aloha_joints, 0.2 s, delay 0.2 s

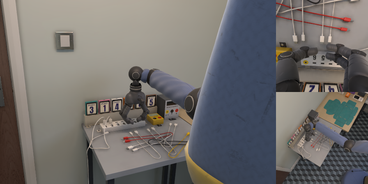R joints 35 8 26 59 -70 -100 -27, 867 -449 56, -1 0 -100, 33 94 0, 21, tips 0 -23 158, 15 21 160, -15 21 160. Torso joints 935. Base. Camera 48 349 602, 67 -67 -31, -70 -72 4
[0.606, 0.135, 0.459, 1.023, -1.224, -1.737, -0.464, 0.14, 0.000, -0.023, 0.158, 0.015, 0.021, 0.160, -0.015, 0.021, 0.160, 0.935, 0.000, 0.000, 0.000]

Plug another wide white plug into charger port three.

[0.598, 0.154, 0.422, 1.008, -1.215, -1.691, -0.462, 0.14, 0.000, -0.022, 0.158, 0.015, 0.021, 0.160, -0.015, 0.021, 0.160, 0.935, 0.000, 0.000, 0.000]
